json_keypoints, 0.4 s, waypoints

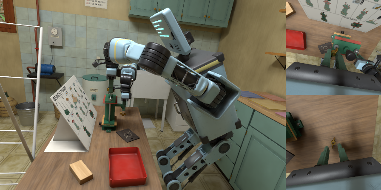R 429 -173 56, 0 0 -100, 0 -100 0, 28. L 521 44 255, -1 -1 -100, -1 -100 1, 16. Base. Camera 512 928 537, -18 -93 -32, -98 15 11
{"right": {"points": [429.0, -173.0, 176.0, 429.4, -148.7, 56.1, 429.4, -196.9, 56.0]}, "left": {"points": [522.3, 44.7, 374.8, 521.2, 26.1, 254.9, 521.6, 61.9, 254.7]}, "base": [0.0, 0.0, 0.000]}

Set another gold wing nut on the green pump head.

{"right": {"points": [428.7, -172.6, 176.8, 429.3, -148.2, 56.9, 429.4, -196.3, 56.8]}, "left": {"points": [521.6, 32.3, 371.5, 521.2, 21.1, 251.6, 521.4, 41.1, 251.4]}, "base": [0.0, 0.1, 0.000]}
